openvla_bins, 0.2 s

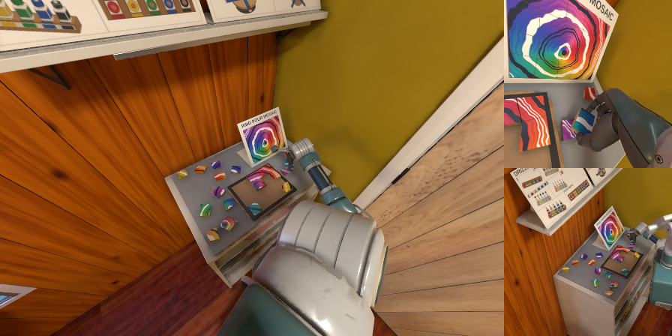R 188 -25 847, 1 64 77, 14 -76 63, 27, tips 15 17 124, 15 75 126, 7 45 63, -10 41 57, -21 41 52. Base. Head -53 49. Camera 1557, 0 -65 -76

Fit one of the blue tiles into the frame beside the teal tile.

111 141 118 128 96 92 33 128 128 128 128 128 128 128 128 128 128 128 128 128 128 128 128 128 128 128 128
